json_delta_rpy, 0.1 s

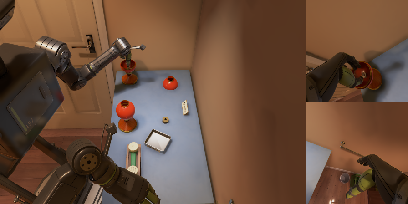R 499 -155 388, 0 0 -100, 100 0 0, 96, tips 15 -12 123, 21 106 124, 4 106 125, -13 107 122, -28 104 102. L 157 655 145, -1 1 -100, 35 -94 -1, 28, tips 15 -24 125, 24 -66 126, 6 -68 126, -10 -40 66, -21 -39 60. Base. Camera 609 -373 1054, -18 63 -75, 96 29 1

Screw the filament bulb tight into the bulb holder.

{"right": {"position": {"x": -0.5, "y": -0.2, "z": 0.2}}, "left": {"position": {"x": -0.2, "y": -0.2, "z": -0.9}, "rotation": {"roll": 0.1, "pitch": 0.1, "yaw": -10.1}, "grip": 0.15, "thumb": {"thumb_x": 1.3, "thumb_y": -6.6, "thumb_z": -2.3}, "index": {"index_x": -0.4, "index_y": 2.8, "index_z": -0.3}, "middle": {"middle_x": 0.0, "middle_y": 2.5, "middle_z": -0.6}, "ring": {"ring_x": 0.0, "ring_y": 0.0, "ring_z": -1.5}, "little": {"little_x": 0.0, "little_y": 0.0, "little_z": -1.0}}}
